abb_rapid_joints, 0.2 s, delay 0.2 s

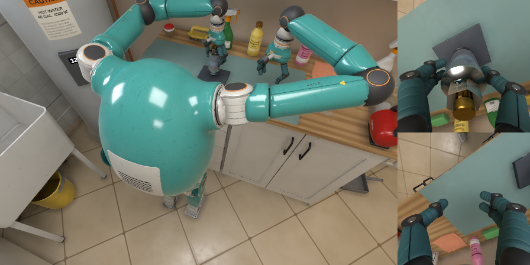R joints 78 98 -51 129 109 -91 -8, 334 -313 1068, 6 2 -100, 48 88 4, 58, tips 0 -38 145, 12 37 147, -12 37 147. L joints 99 25 -68 84 92 -96 -39, 438 -46 1008, 0 1 -100, 47 88 1, 62, tips 0 41 146, 12 -39 147, -12 -39 147. Torso joints 481. Base. Camera -382 -283 1638, 52 20 -83, 36 -93 -1
T_ROB_R: MoveAbsJ [78.2,97.8,-50.7,128.8,108.6,-90.9,-8.5], vmax, fine, tool0;
T_ROB_R: g_MoveTo 57.6;
T_ROB_R: Set_thumb [0.0,-37.9,145.2];
T_ROB_R: Set_index [11.5,37.0,146.9];
T_ROB_R: Set_middle [-11.5,36.6,146.7];
T_ROB_L: MoveAbsJ [99.1,25.4,-67.9,84.2,91.9,-96.3,-39.0], vmax, fine, tool0;
T_ROB_L: g_MoveTo 62.5;
T_ROB_L: Set_thumb [0.0,40.6,145.7];
T_ROB_L: Set_index [11.5,-38.9,146.7];
T_ROB_L: Set_middle [-11.5,-39.0,146.9];
Set_torso [481.1];
Set_base [0.0,0.0,0.0];

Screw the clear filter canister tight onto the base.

T_ROB_R: g_MoveTo 58.7;
T_ROB_R: Set_thumb [0.0,-38.4,145.2];
T_ROB_R: Set_index [11.5,37.8,146.9];
T_ROB_R: Set_middle [-11.5,36.8,146.8];
T_ROB_L: MoveAbsJ [98.9,25.5,-67.7,84.2,92.1,-96.2,8.9], vmax, fine, tool0;
T_ROB_L: g_MoveTo 62.9;
T_ROB_L: Set_thumb [0.0,41.0,145.1];
T_ROB_L: Set_index [11.5,-39.1,146.5];
T_ROB_L: Set_middle [-11.5,-38.6,146.5];
Set_base [-0.2,-0.1,0.0];
